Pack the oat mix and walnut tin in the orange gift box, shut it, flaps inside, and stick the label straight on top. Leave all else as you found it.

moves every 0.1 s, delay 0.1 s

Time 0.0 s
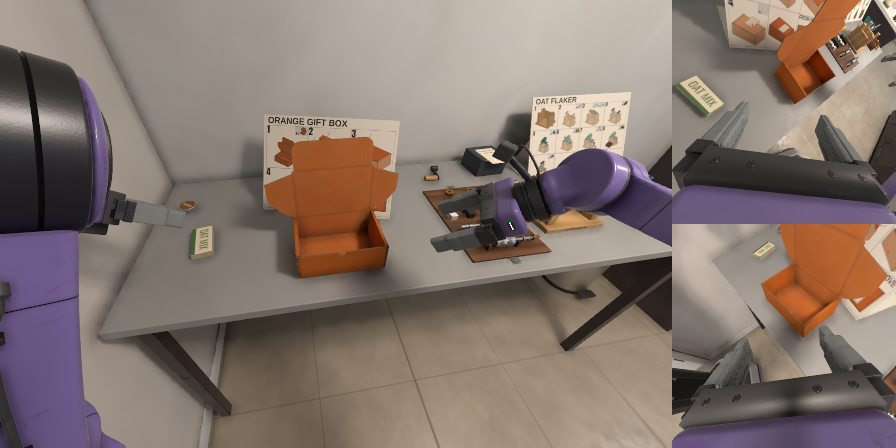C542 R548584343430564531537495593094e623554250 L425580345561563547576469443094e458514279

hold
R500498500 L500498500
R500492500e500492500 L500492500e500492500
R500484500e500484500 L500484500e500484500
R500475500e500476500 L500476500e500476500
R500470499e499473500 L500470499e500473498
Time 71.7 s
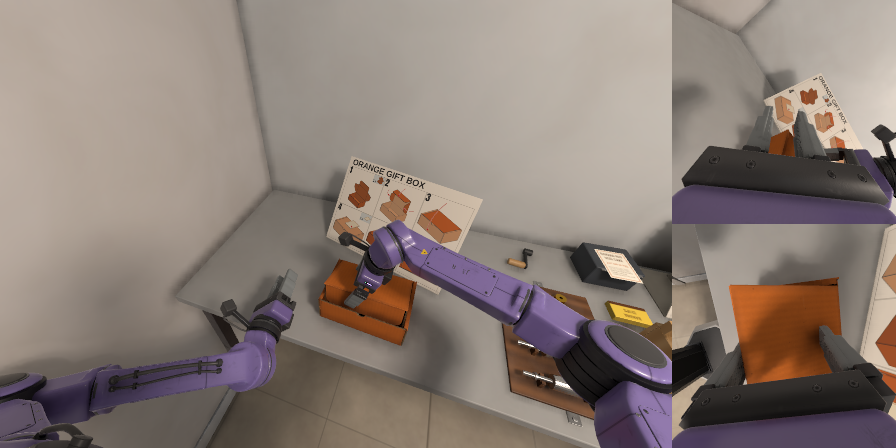C541 R513646353470593519533491594094e591593285 L470634353517506598569428492031e383611275

hold
hold
hold
R498499495501499502500 L496497509498499493504
R496491489504499504500 L491493516496497485505
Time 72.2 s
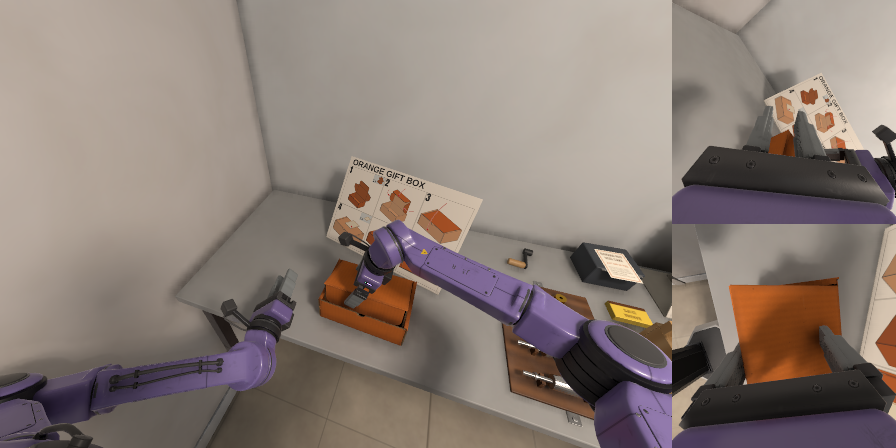C541 R513646353470593519533491594094e591593285 L470635354517506598569428492032e383611275

R496484480506499504500 L488488522494496480500
R499479474505500503500 L489487521494496479500e497485509
R503479467503500502500 L490485521494496479500
R505482464e523498486 L490486523494495479504
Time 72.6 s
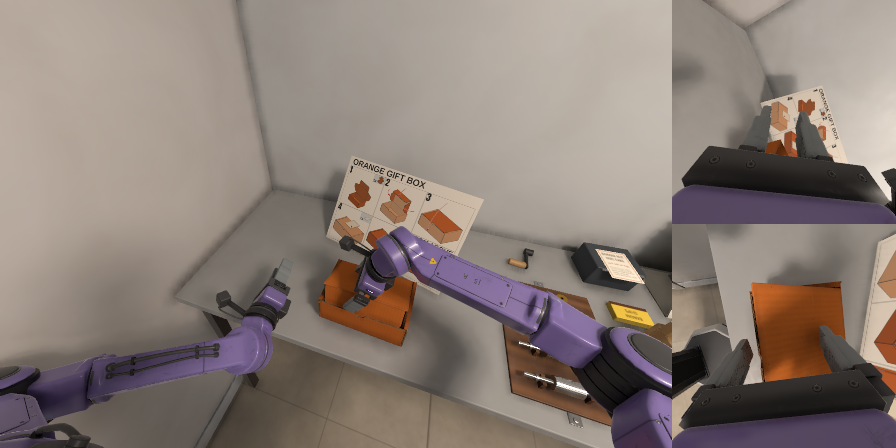C542 R512642346467591525533486594094e597593281 L467631359515509598553415499036e382608276

R505493467 L490487525494495480500
R502504471 L491487525494495480500
R499516480 L491486525494496480500
R497524485 L491485525494496479504
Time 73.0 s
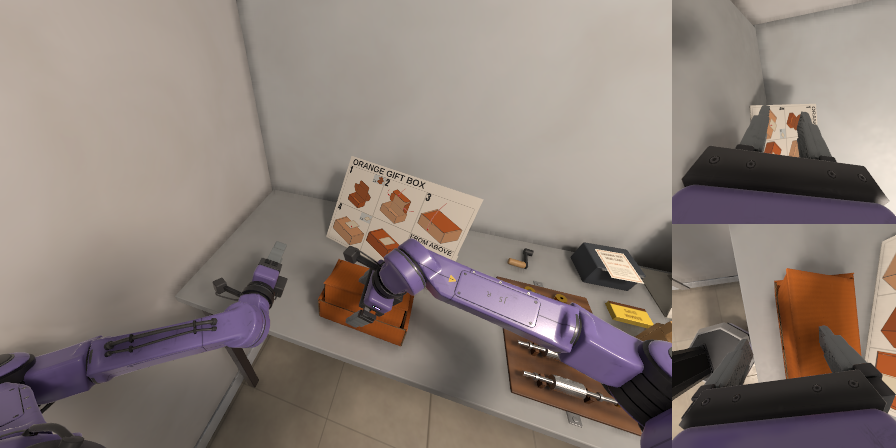C542 R513638335466590526533485593094e604593277 L463627368512512599530405508040e382605279

R497529490 L491486525494496479500
R498528492 L492487524495496480500
R499523495 L495491516496497487500
R500518497
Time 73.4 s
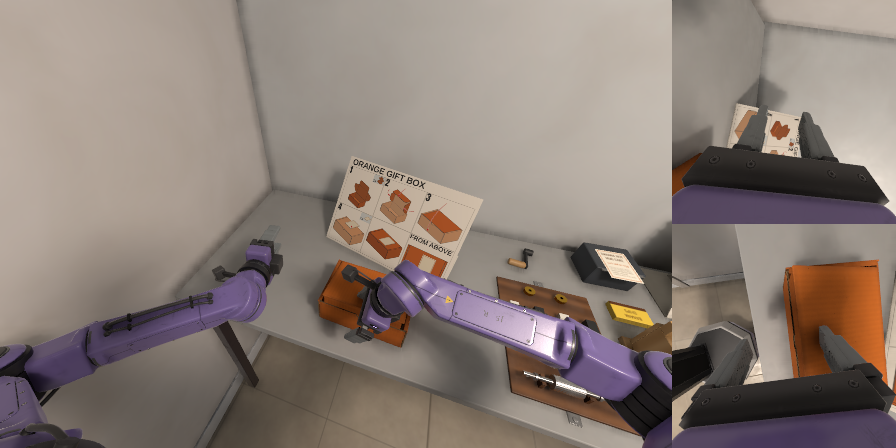C542 R512648330466590526533485593094e604598275 L460621378510516598501401516044e383604281

R500511498
L500500499500500500500
hold
L500500500
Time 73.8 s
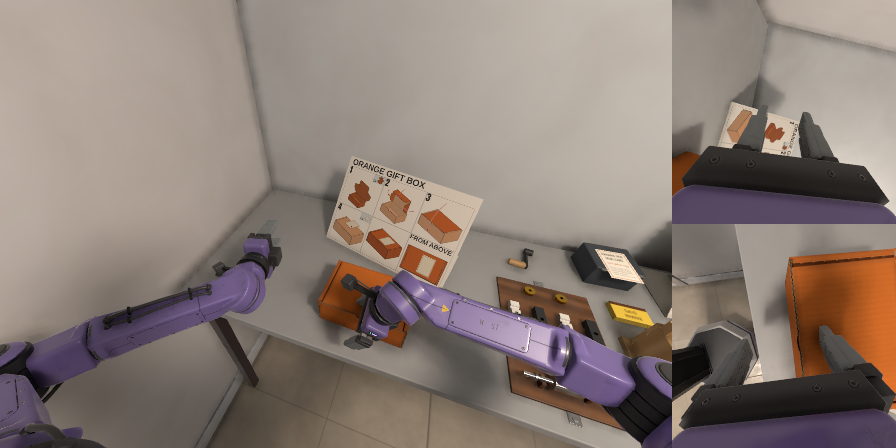C542 R512651330466590526533485593094e604599274 L460620379510518598498402518044e383603281

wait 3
L500500499
L500499498
hold
hold
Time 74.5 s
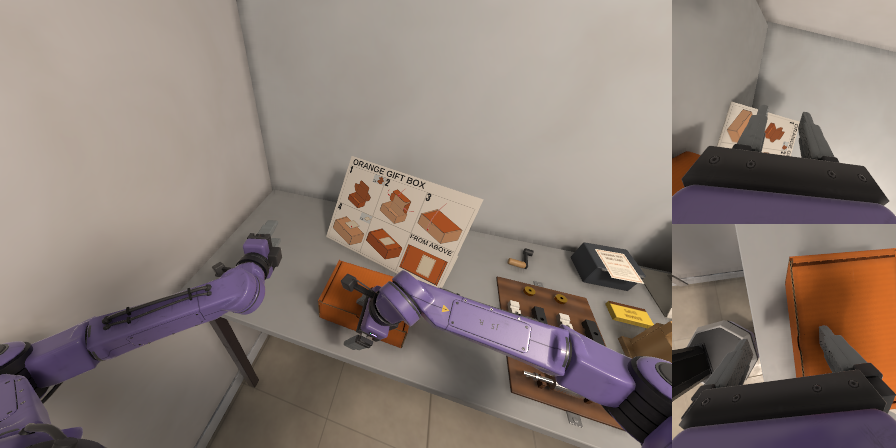C542 R512651330466590526533486593094e604599274 L460620379510518598498402518044e383603281

L500500500
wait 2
R501483501
R502467503500502501487e503488502
R507459509500507502500e505486501
R513467513500512504484
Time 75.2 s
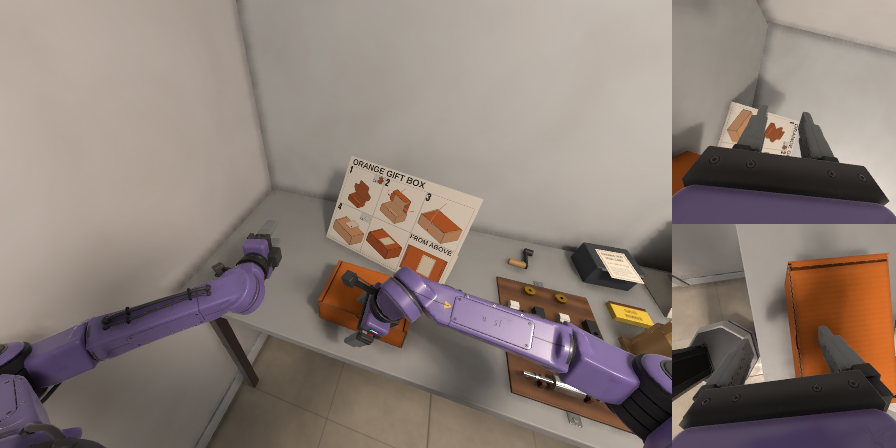C542 R513646330466590526533486593080e605597275 L459620379510518598498402518044e382603281

R519475520500517505500
R522480523500519506484
R523483525501520506500
R523483525501521507484
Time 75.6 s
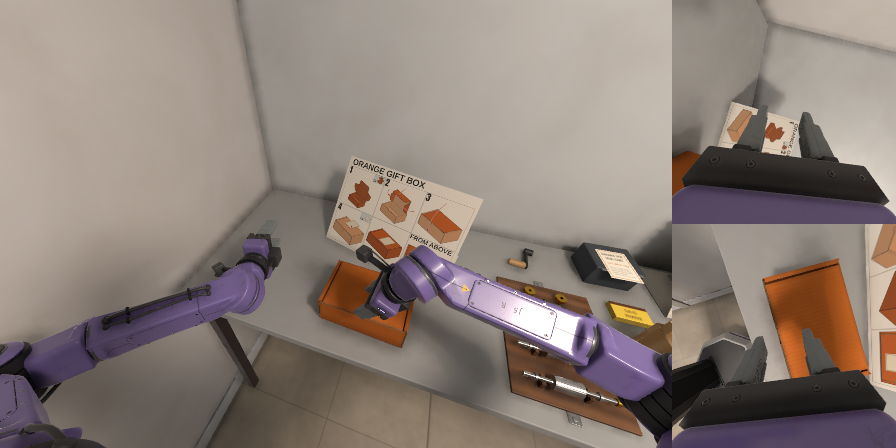C542 R518636336466588532550488586049e608594274 L459620379510518598498402518044e382603281

R523484525501521507500
R524484525501521507484
R524484524501521506500
R524484524501521506484
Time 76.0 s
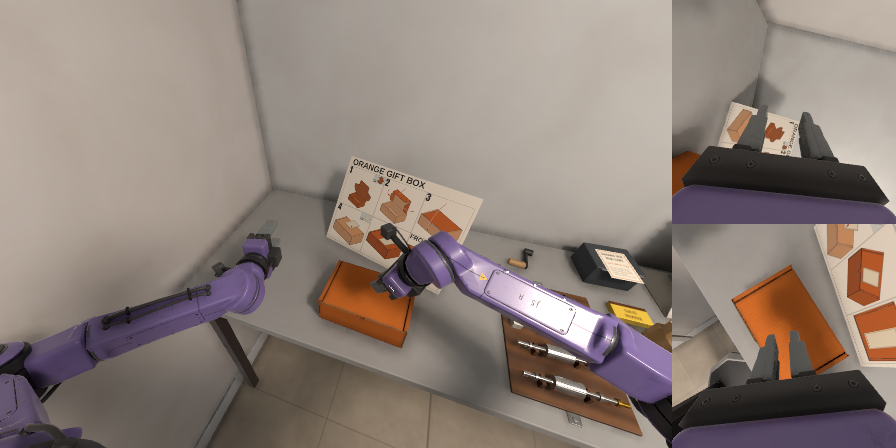C542 R527630345468585542571493570017e610594271 L459620379510518598498402518044e383603281

R525483525501522506500
R523484523501520506500e501500499
R516489516501514504500
R507495507
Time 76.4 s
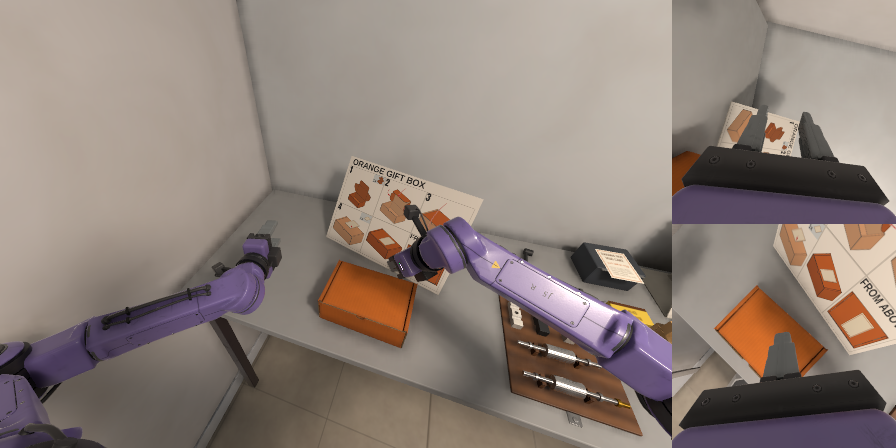C542 R536624355474582551589499546000e611593271 L459620379510518598498402518044e383603281

hold
R500500500500500500500
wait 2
B500500495
B500500487
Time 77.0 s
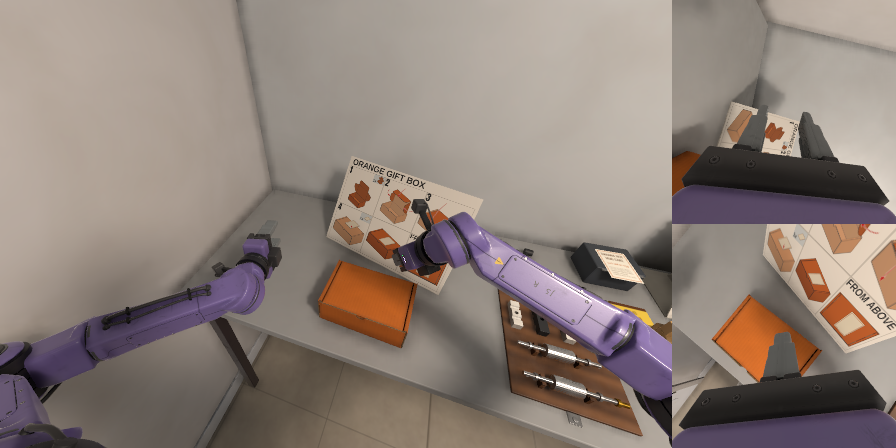C542 R537623356475582552590500544000e611593271 L459620379510518598498402518044e383603281

B499500476
R502500500 L502500500 B499500466
B499500457
R502500499 B499500448
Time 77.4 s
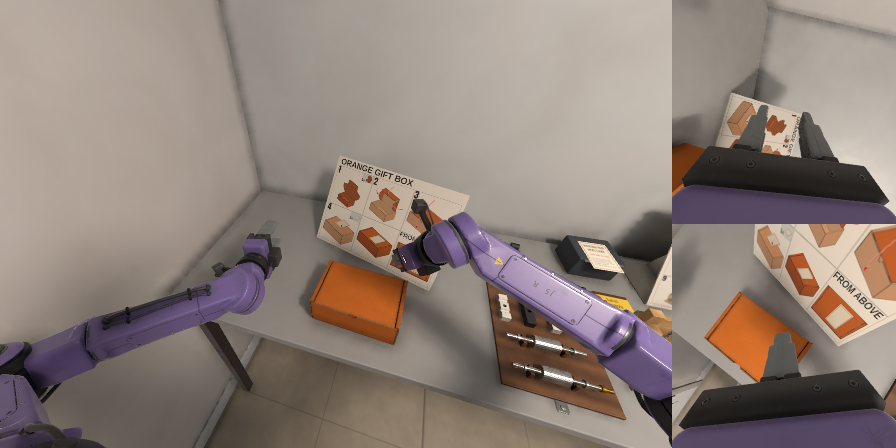C542 R537623356475582552590500544000e611593271 L460620379510518598498402518044e383603281

B498500440
R501500499 L501499500 B498500433
B498500427
B498500421
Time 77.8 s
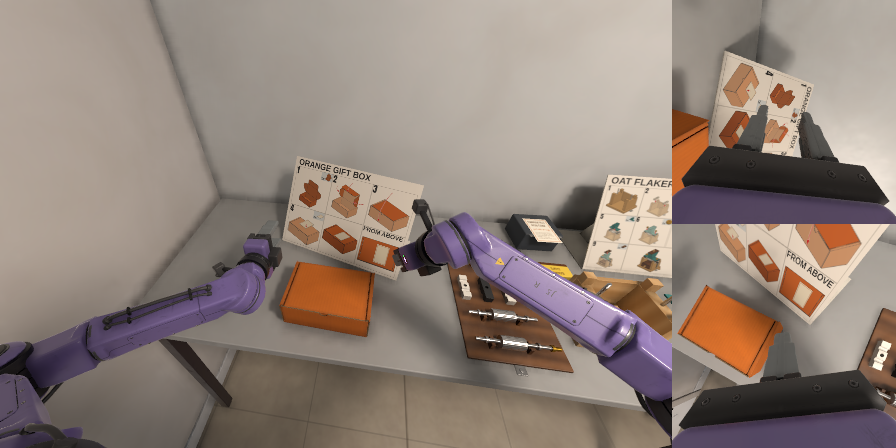C542 R538623356475582552590500544000e611593270 L460620379510518598498402518044e383603281

L501500500 B498500417
R501500500500501500500 L501500500 B498500414
B498500412
B498500411
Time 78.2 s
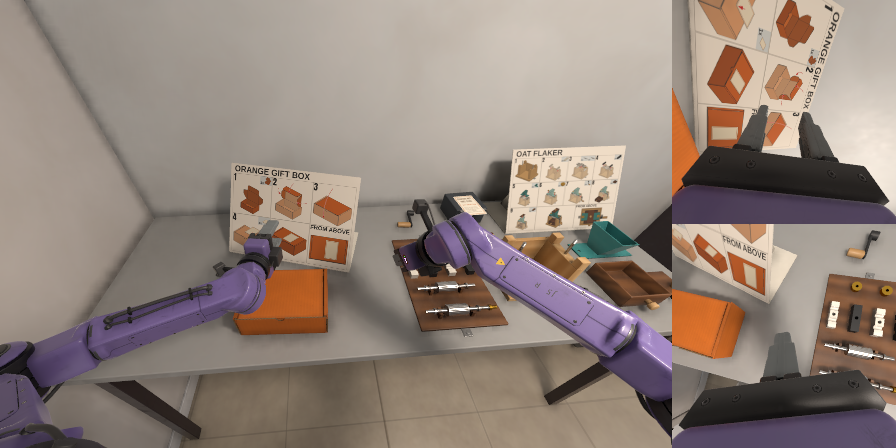C542 R538623356475582552590500544000e611593270 L460620379510518598498402518044e383604281

B498500412
B498500414
B498500417
B498500421
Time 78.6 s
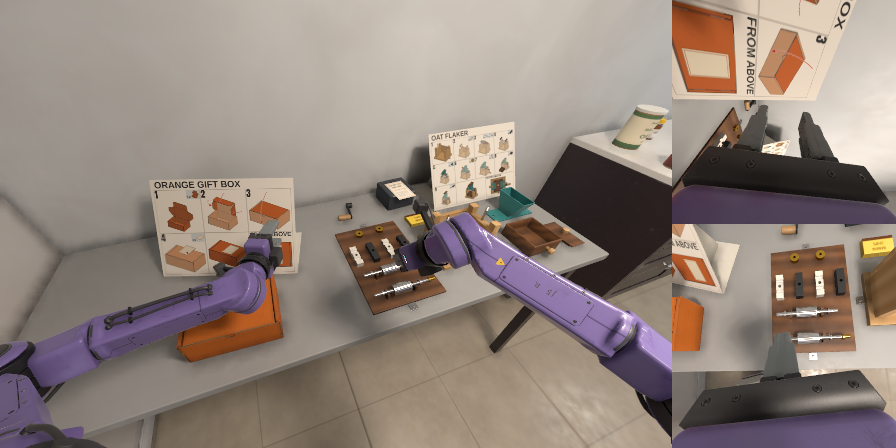C542 R538623356475582552590500543000e611593270 L460620379510518598498402518044e383604281

B498500426
B499500432
B499500440
R499500500 B499500448
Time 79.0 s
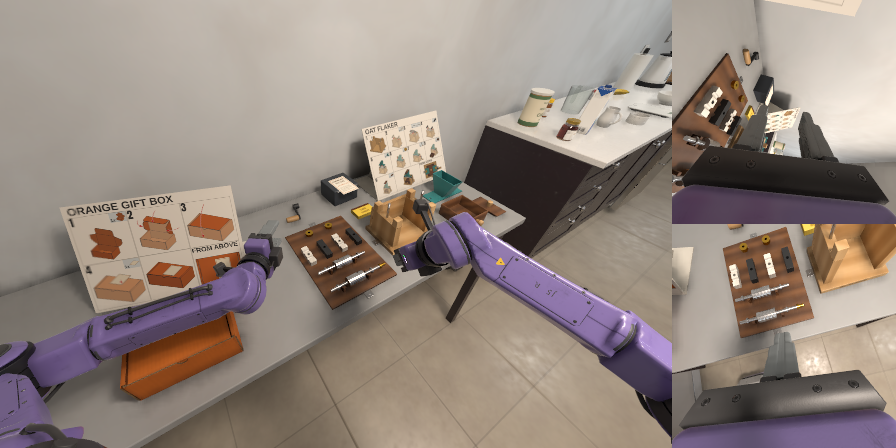C541 R538623356475582552590500543000e611593270 L460620379510518598498402518044e383604282

L499500500 B499500456
L498500499 B499500465
R499499500 B499500475
R498500500500499500500 B499500486
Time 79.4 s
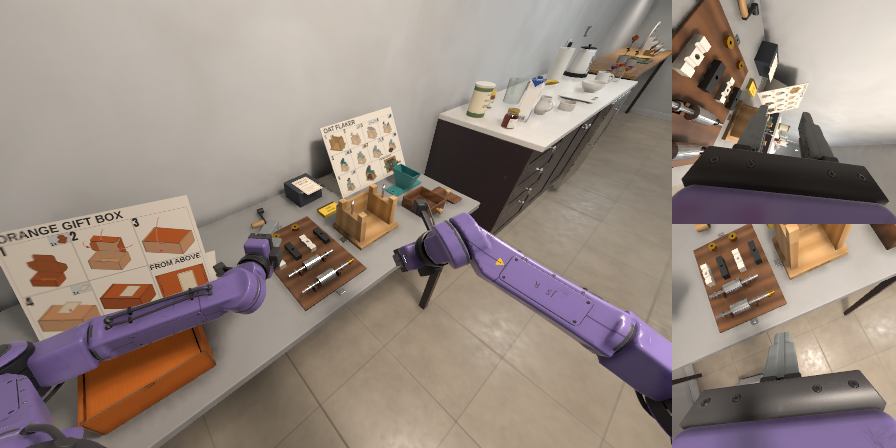C542 R538623356475582552590500543000e611593270 L460620379510518598498402518044e383604282

L498500499 B502500495
R498500500 B510500501
B522500503
B535500503
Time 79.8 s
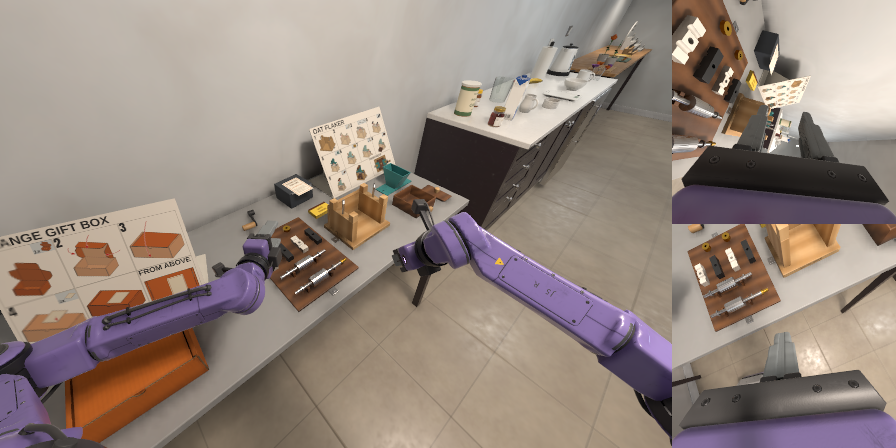C541 R537623356475582552590500544000e611593272 L460620379510517598498402518044e383603282

B546500503
B556501504
B563501505
L500500501 B568501505
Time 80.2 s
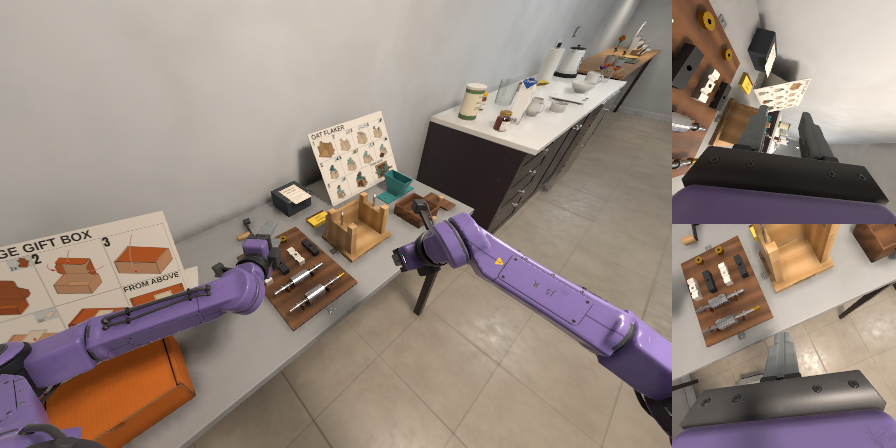C541 R537623356475582552590500544000e612593274 L459620379510517598498402518044e383603284

B570500504
B569501505
B565501505
B559501505
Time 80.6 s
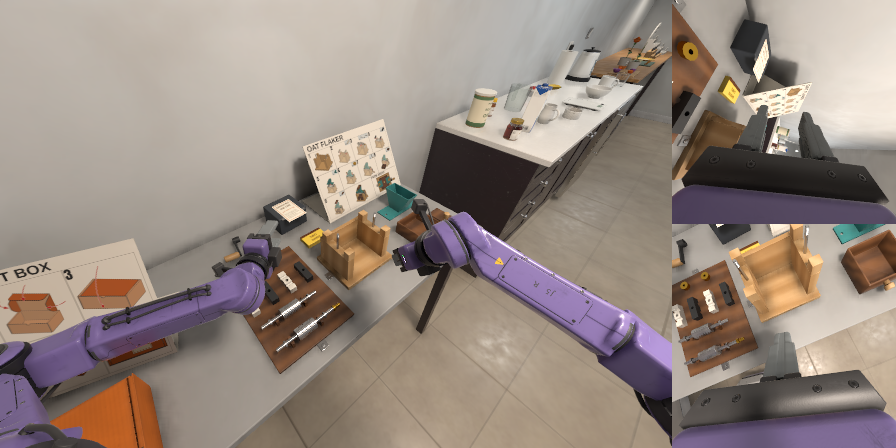C542 R537623356475582552590500544000e611593270 L460620379510518598498402518044e382603281

B550500502
B539500502
B526500502
B513500502
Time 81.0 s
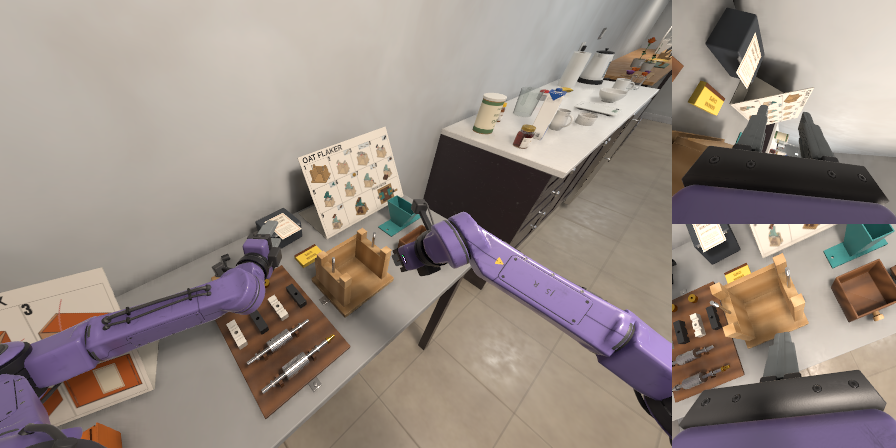C542 R537623355475582551590500544000e611593271 L459621378510518598498402518044e382603281

hold
hold
hold
hold
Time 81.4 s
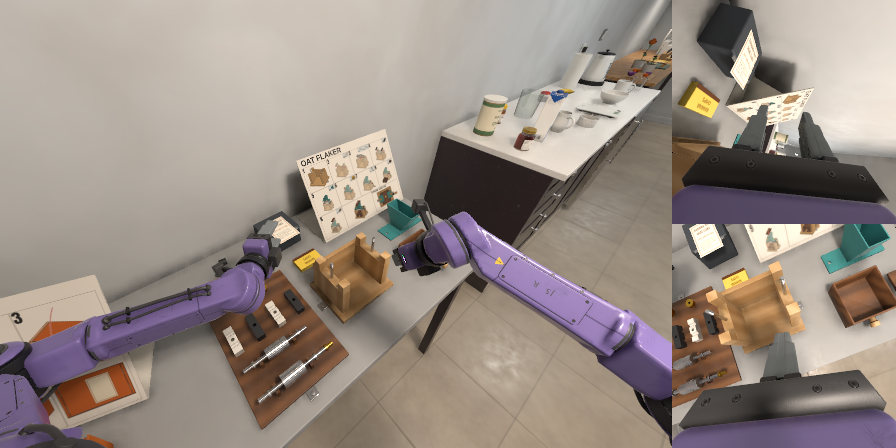C541 R537623356475582552590500544000e611593271 L460620379510517598498402518044e383603282

hold
hold
hold
hold
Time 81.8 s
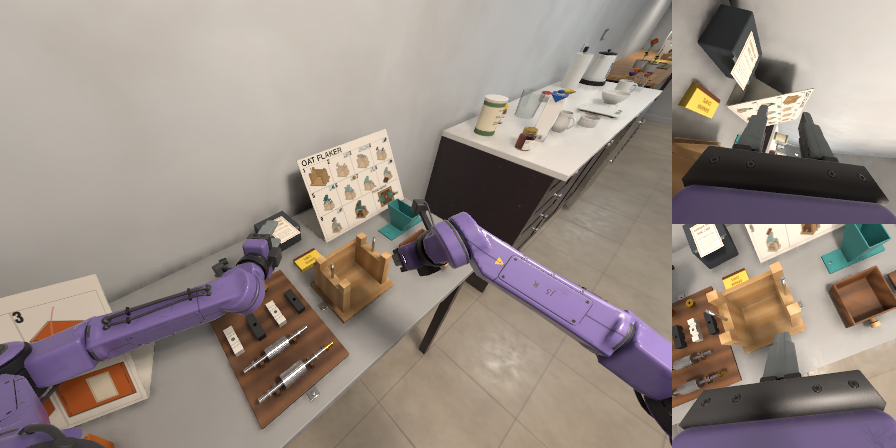C542 R537623356475582552590500544000e611593270 L459620379510518598498402518044e382603281

R500500500
hold
hold
L500518509499499495500
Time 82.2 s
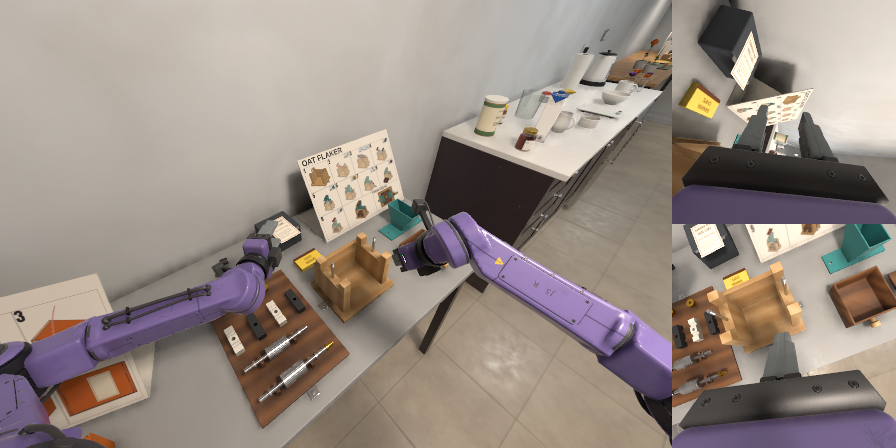C542 R537623356475582552590500544000e611593271 L460620379510518598498402518044e382603281

L501535517498498491500
L501550524496497487500
L502549524496497487500e522539498
L501535516497498491500e518533495
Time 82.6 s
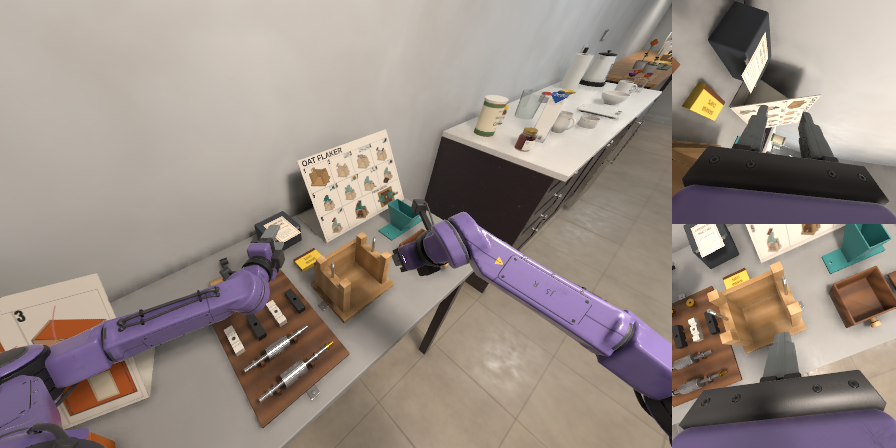C541 R537623356475582552590500544000e611593271 L460630384510519598489403520044e386609283

L500518507
hold
hold
hold
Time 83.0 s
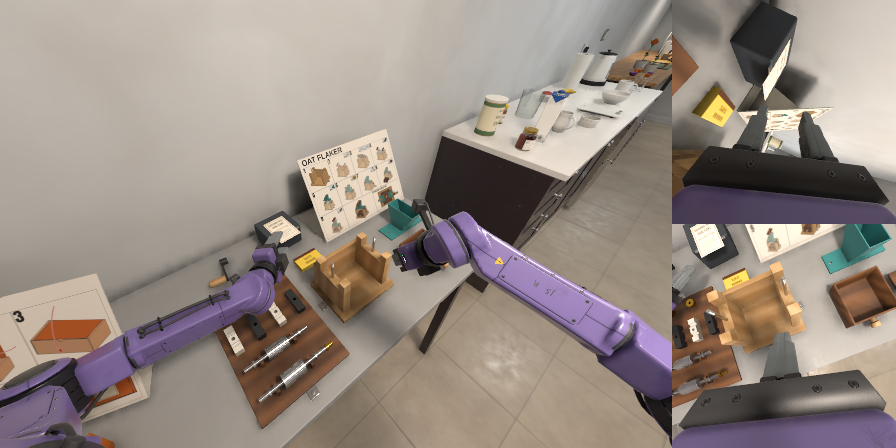C542 R537623356475582552590500544000e611593271 L460639388510520597481404522044e390617281

L501508506
L502515511e513515500
L503521516500499500500e519522499
L503521516e521523498
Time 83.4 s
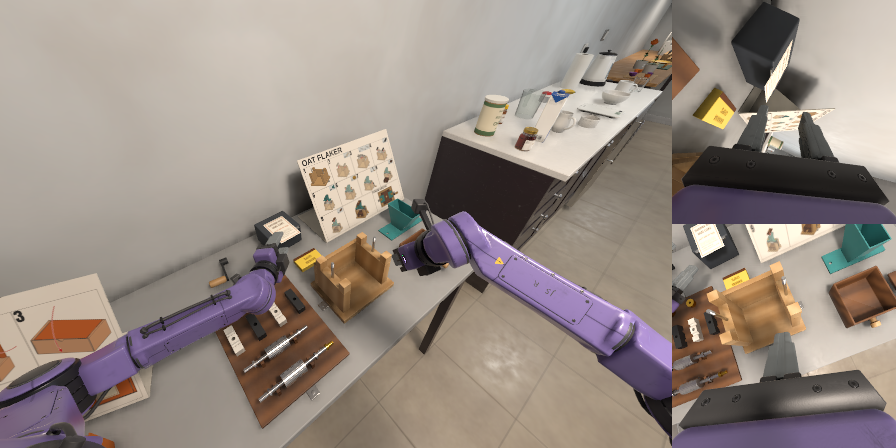C542 R537623356475582552590500544000e611593271 L460641390510520597481404522044e392619281

L503519517e519519501
L503516517e518515503
L502511519
L502508519
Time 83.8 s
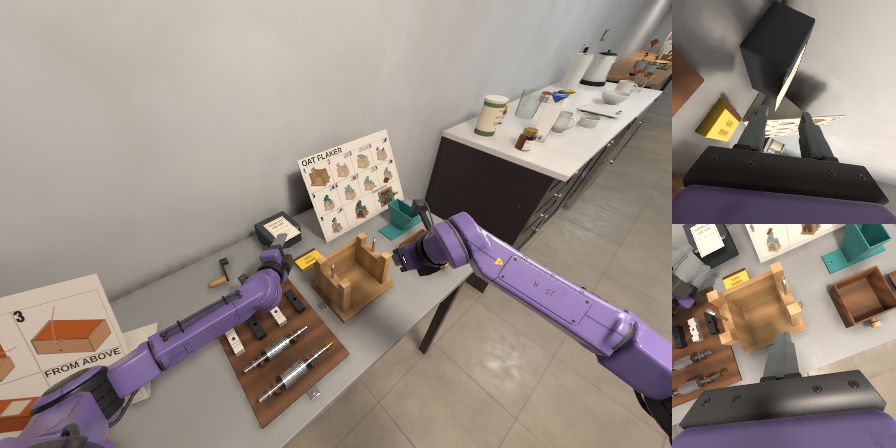C542 R537623356475582552590500544000e611593271 L461648396509521597481404522044e399626282

L502505519
L502505518500500499496
L502503516
L501503513
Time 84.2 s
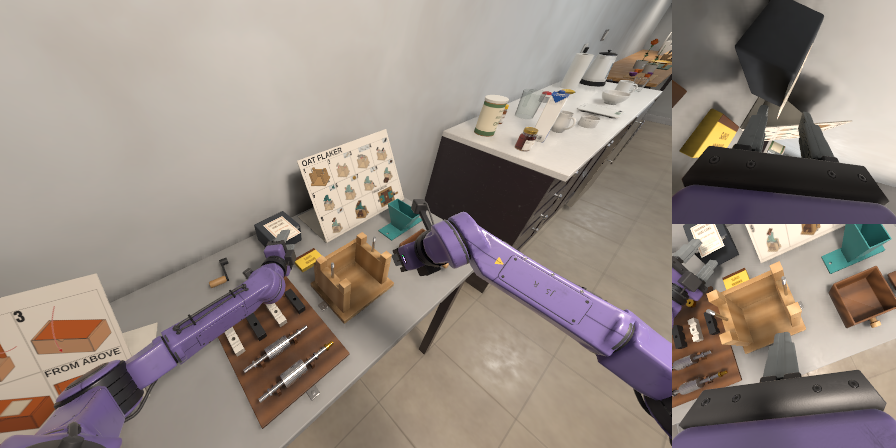C542 R537623356475582552590500544000e611593271 L462651403509520597481404522040e404628285

L501501508
hold
hold
hold
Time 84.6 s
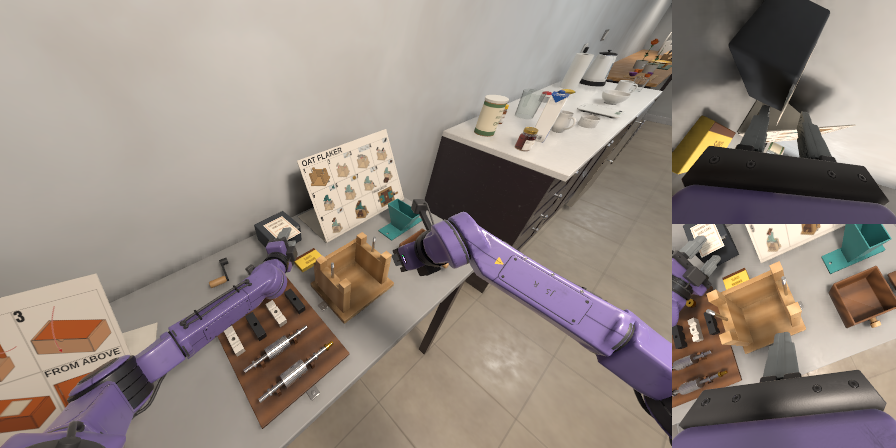C542 R537623356475582552590500544000e611593271 L462651406509520598480404522040e407628287

L500500499500500501460
hold
hold
hold
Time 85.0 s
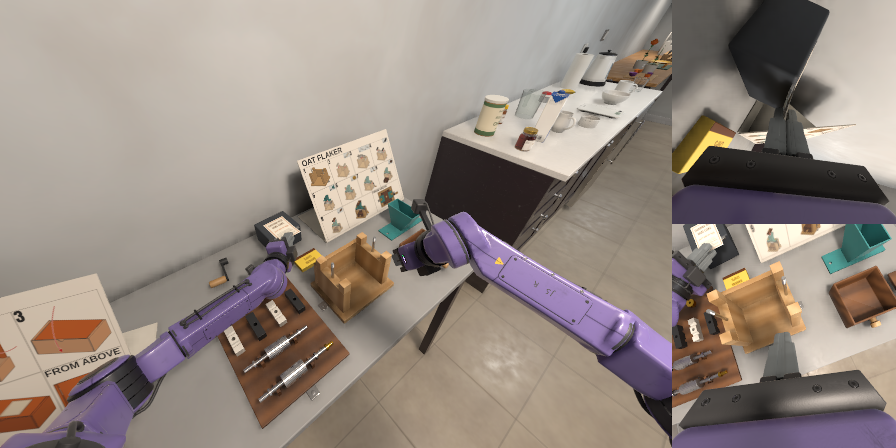C541 R537623356475582552590500544000e611593271 L462650406509520598481404521001e407628287

L500504500
hold
hold
L502496496
L504488491e493498497
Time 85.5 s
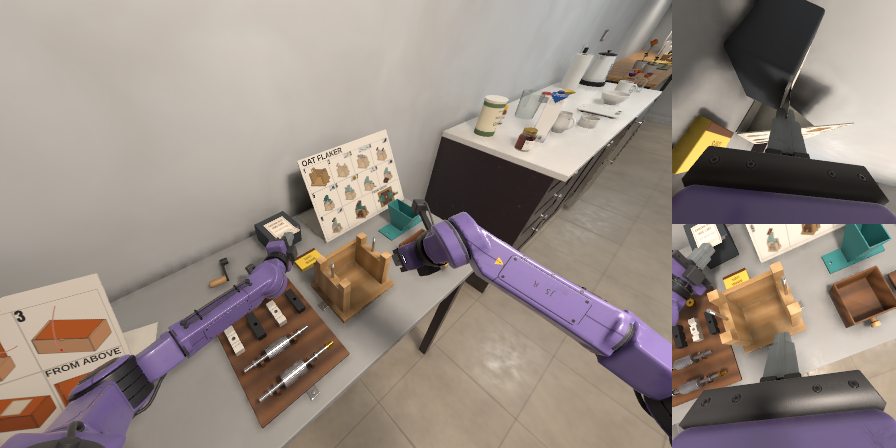C541 R537623356475582552590500544000e611593271 L462650407508519598481404521000e407628287

L507477485
L508469480
L511463477500501499500
L512461476500503499500
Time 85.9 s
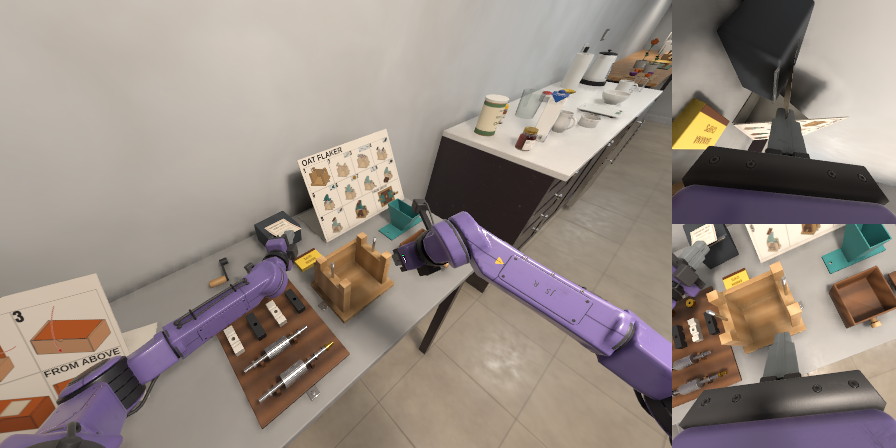C542 R537623356475582552590500544000e611593271 L464644402509520598481404522000e404626286

L513456474500508500500
L515451473501513500500
L516446470501517500500e466458500
L517446469501520500500e466452499
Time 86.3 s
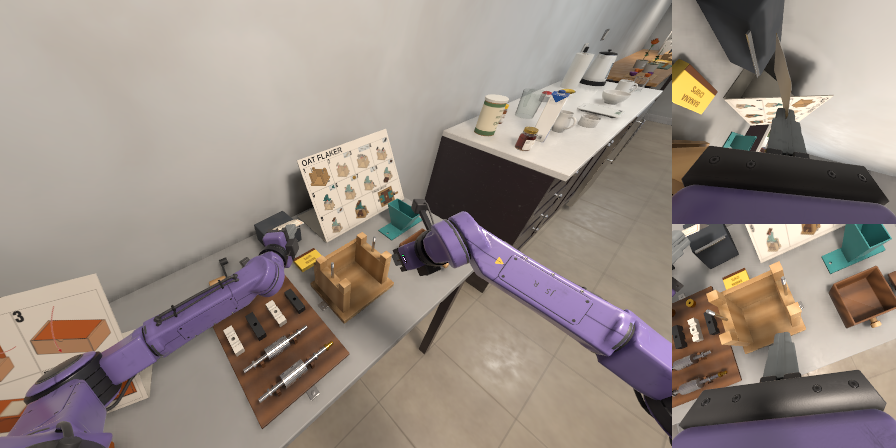C542 R537623356475582552590500544000e611593270 L469629393517520596482404523000e396620285

L517452468500522500500
L517460468500523500500
L517469467501524500500
L517477466501524500500
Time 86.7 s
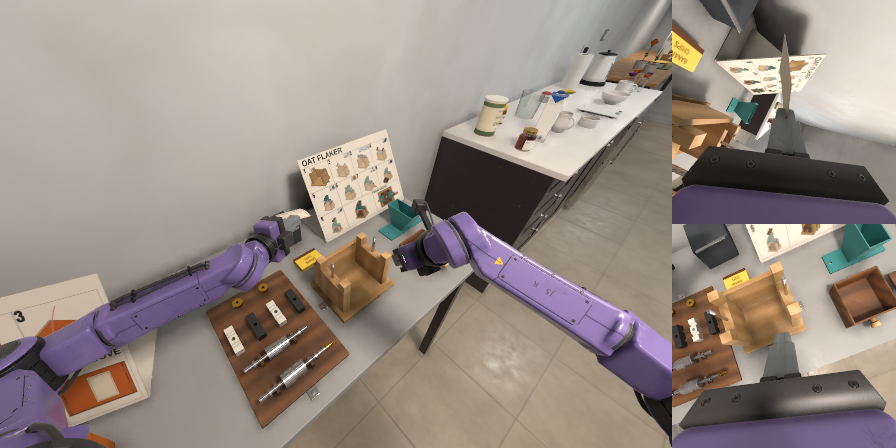C542 R537623356475582552590500544000e611593271 L475612382540520589489404526000e384604284

L517484465501524500500
L516489468500522500500
L511493478500516499500
hold
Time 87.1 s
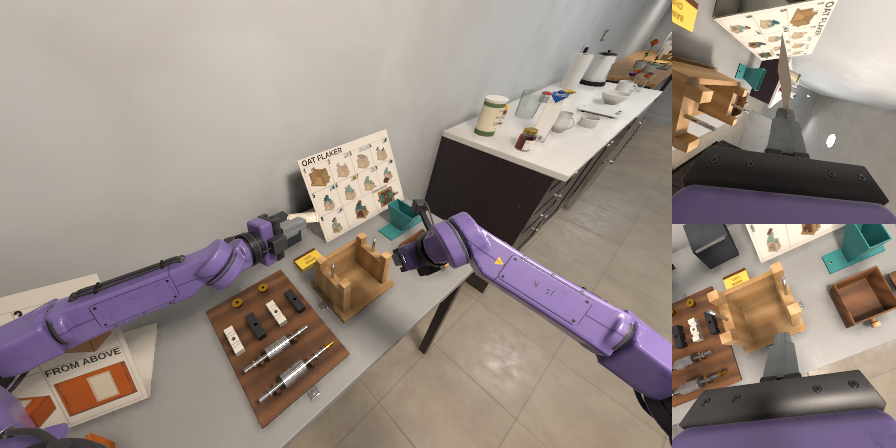C541 R537623356475582552590500544000e611593271 L481605369563519575497404527000e378592279

L501499497
hold
hold
B499500501
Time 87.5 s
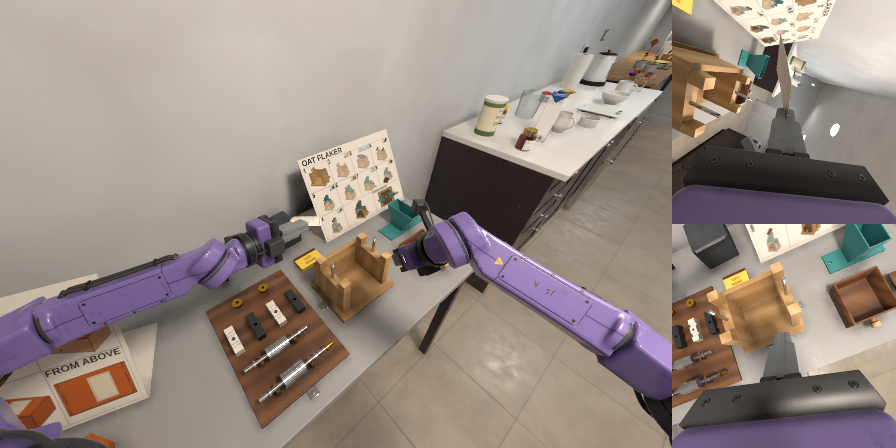C542 R537623356475582552590500544000e611593271 L482604367569519570498404528000e377590278

B495500508
B486500521
B475499537
R497498497 L497498497501500500500 B464498552
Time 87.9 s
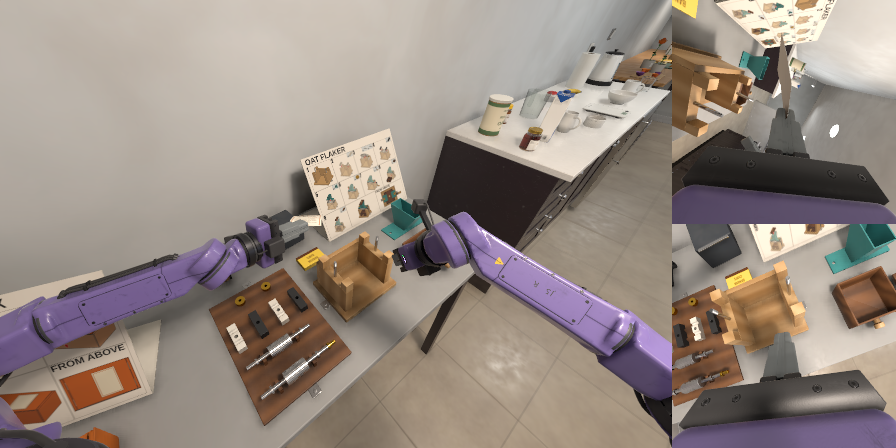C542 R537624355475582551590500544000e610593269 L482605366569519570498404528000e376590277

R496497496 L496497495 B456498563
B450497571
L499499498 B446496577
R500500500 B444496581
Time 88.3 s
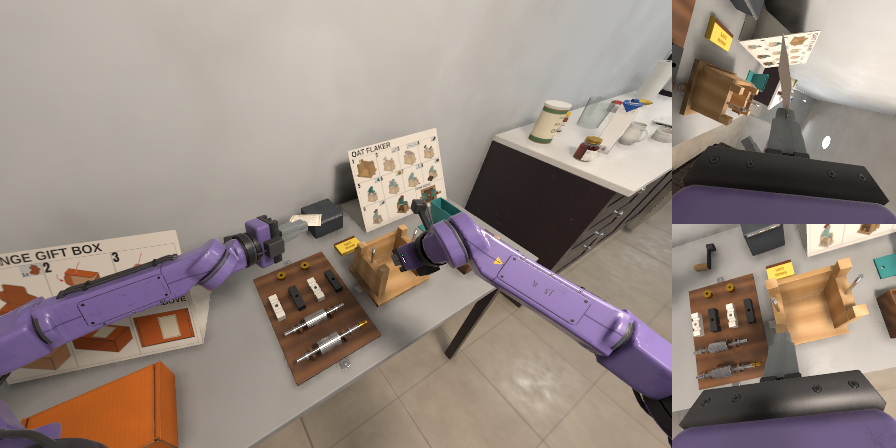C542 R537623356475582552590500544000e611593271 L482604367569518570498404527000e377589278

L500499499500499500500 B445496577
R500499499 L500499499 B449497572
B455497564
B463498552
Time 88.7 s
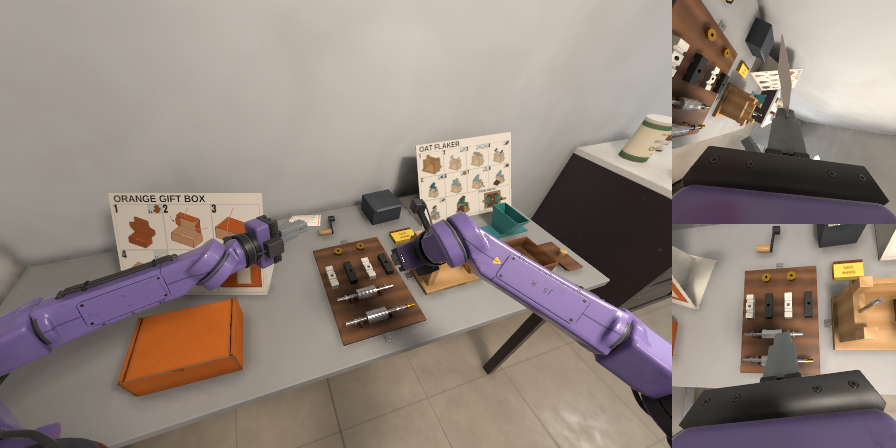C541 R537623356475582552590500544000e611593272 L482604367568518571498404527000e377589278

L503501502 B472499540
R503501502 L503501502 B482499524
L504501503 B493499512
R503501501 L504501503 B499500511
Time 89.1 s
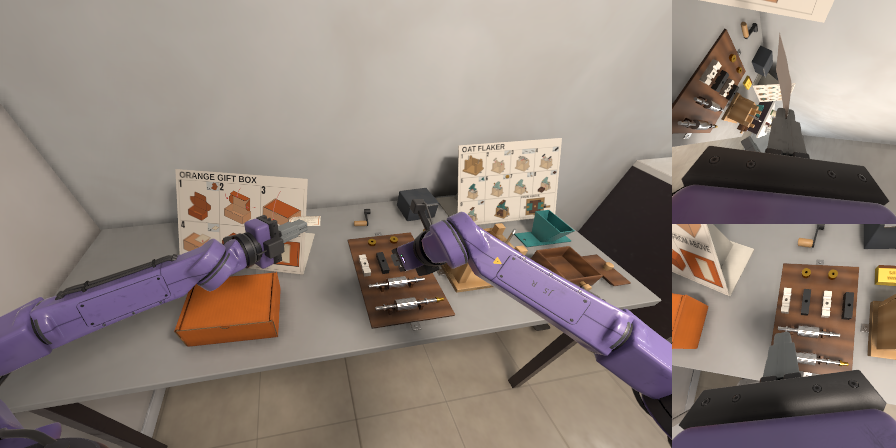C541 R537623356475582552590500544000e611593272 L482604367568518571498404527000e377590279

B501500522
R500502501 L500501501 B500500540
R497499499 B500500555
L495499498 B500500566
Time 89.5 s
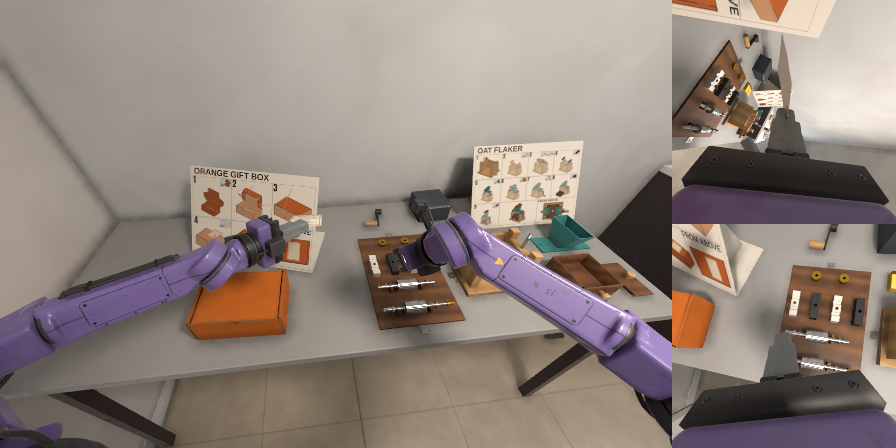C542 R537623356475582552590500544000e610593270 L482604367568519571498404527000e376590278

R498499500 L497500499 B500500574
B500500578
R500501501 B500499579
B500499576
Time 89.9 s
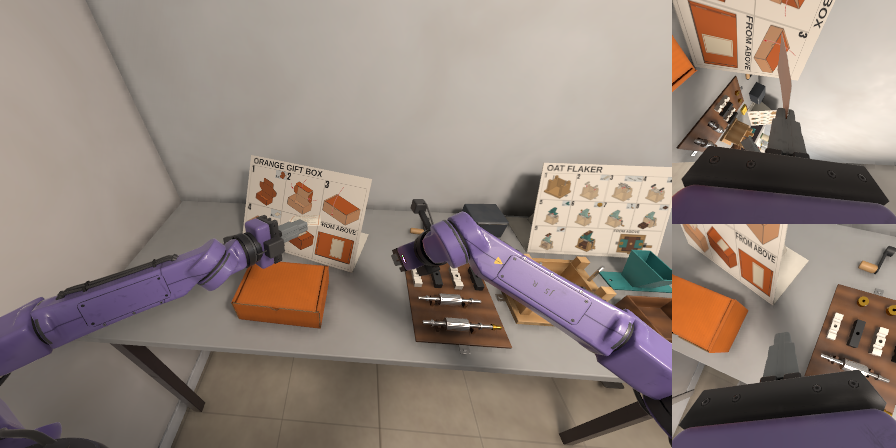C542 R537623356475582552590500544000e611593271 L482604367568519571498404527000e377589278

B500499571
R500499499 B500499562
B500499550
L502500500 B500499535
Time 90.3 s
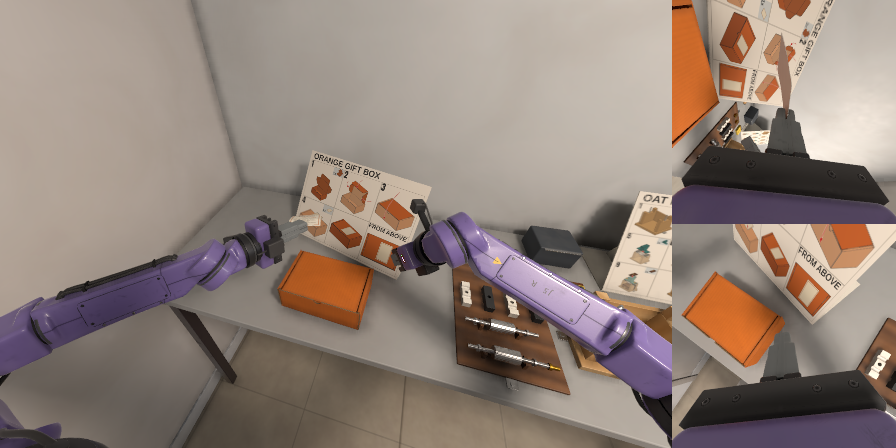C542 R537623356475582552590500544000e611593271 L482604367568518571498404527000e377589278

R503500499 B501499520
L502500500
L503500501500501500500
hold
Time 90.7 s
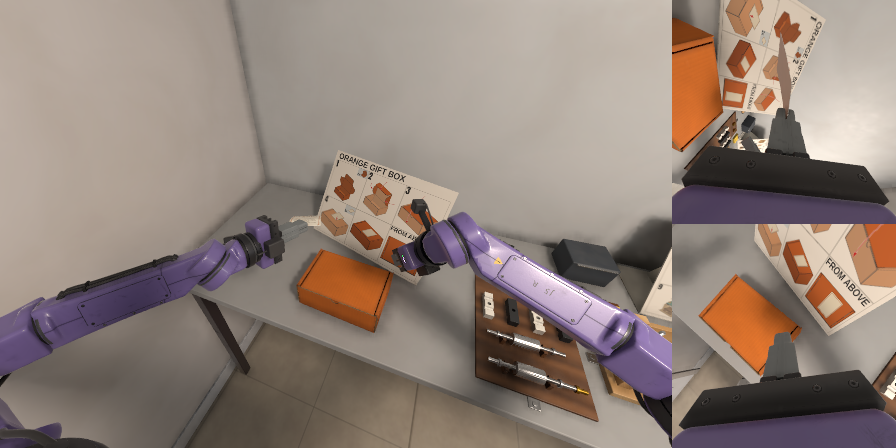C541 R537623356475582552590500544000e611593271 L482604367568518571498404527000e377590278

L501499500
hold
R500500500
hold
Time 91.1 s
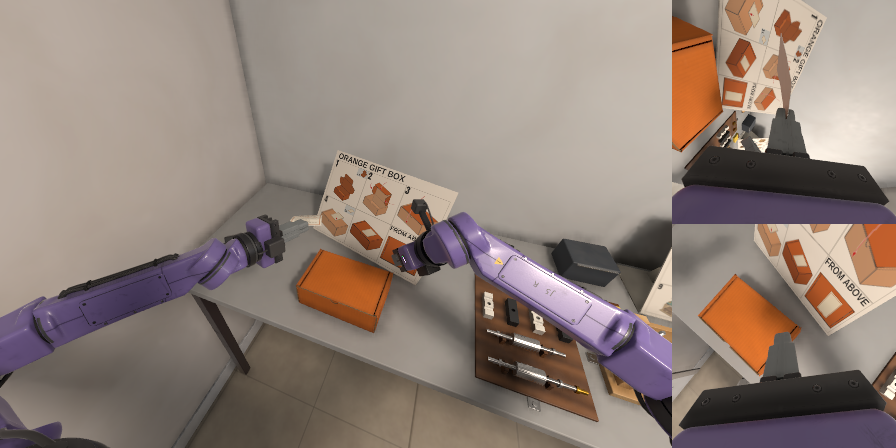C542 R537623356475582552590500544000e611593271 L482604367569518570498404527000e377590278

hold
R485500508500503500500 L511515494500507500500 B500500500
R470500516500505500500 L521529488500513500500
R457500523500507500500 L529541484501518500500
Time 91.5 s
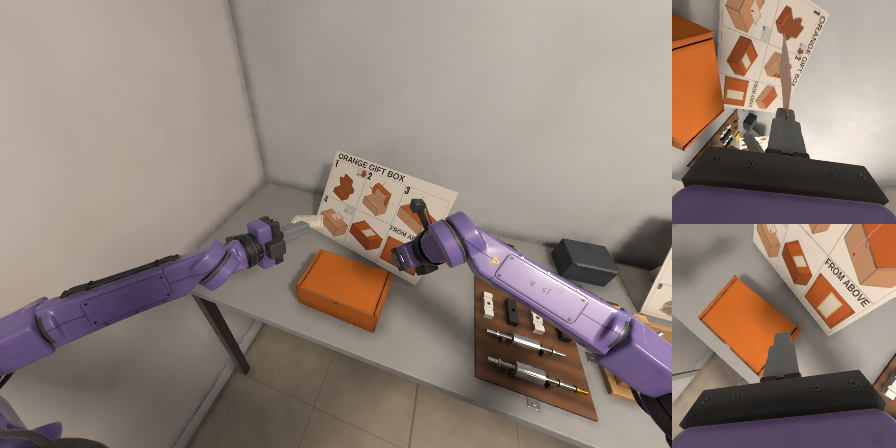C541 R534623357476582552591500542000e610593272 L484607366572519567499404527000e377590279

R457500524500507500500 L529543484501519500500
R470500516500505500500 L530543483501519500500
R486498507 L530543481500519500500
L530543480500519501500
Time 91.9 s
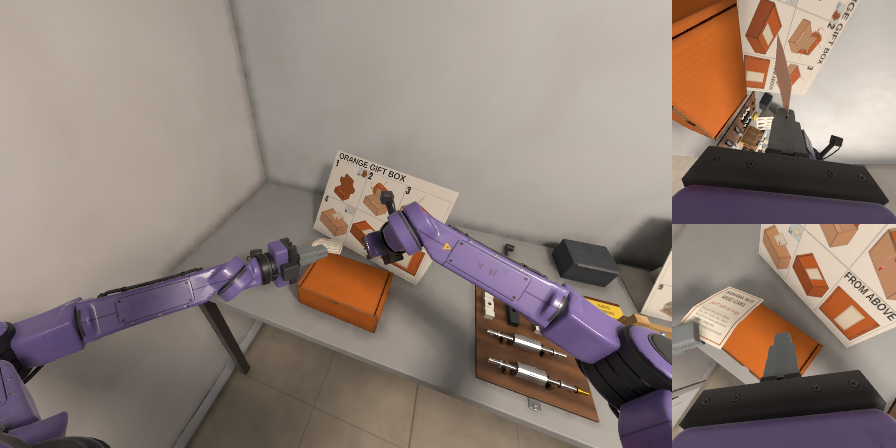C542 R522623364480582553594500535000e597591282 L497624359587517547506403526000e383594286

R501499499 L529540481501518501500
L519528487501513501500
hold
L501503499
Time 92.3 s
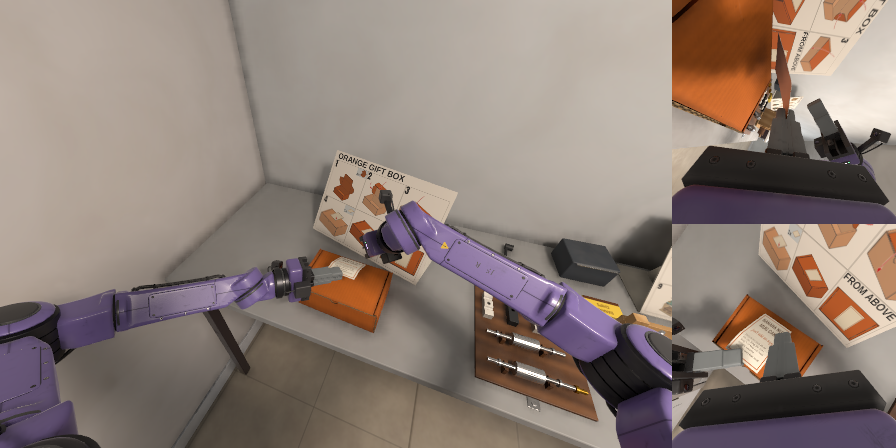C542 R521623364480582553594500535000e596591282 L504634354593518532510403523000e387594293

L500500499
hold
R500502501 L500501500
R495510505 L499509499
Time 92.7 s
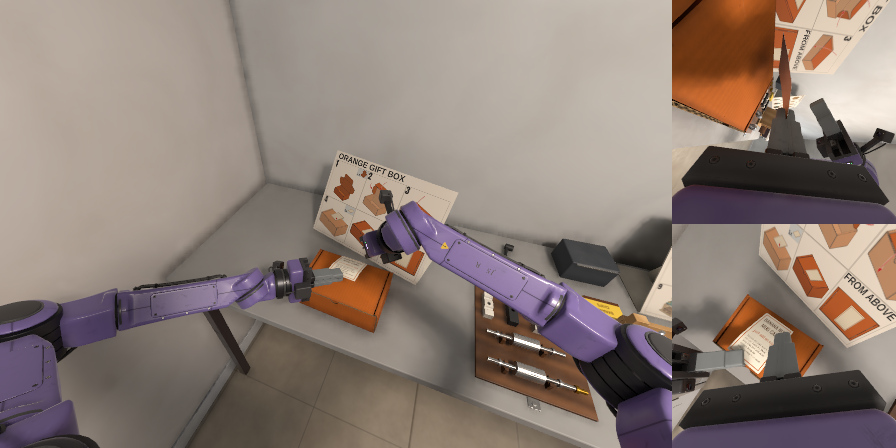C541 R522623364480582554594500535000e596591282 L504635354593518531511403523000e388594293

R489518509 L497517497
R485525512 L496522494
R485526514 L496522494499499500500
R486526514 L497521494
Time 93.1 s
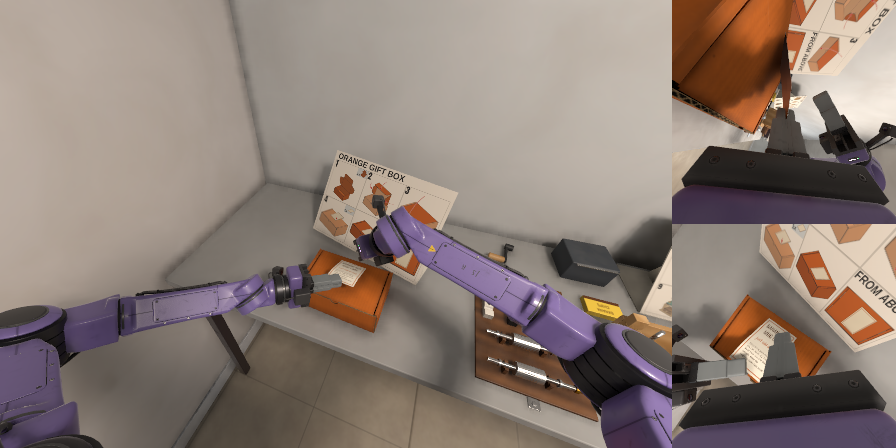C542 R518630368480582553594500535000e593593283 L503640353593518531511403523000e388597293

R487526513 L498520495
R488525511e482516502 L499514496
R489524509e484515501
R491522508
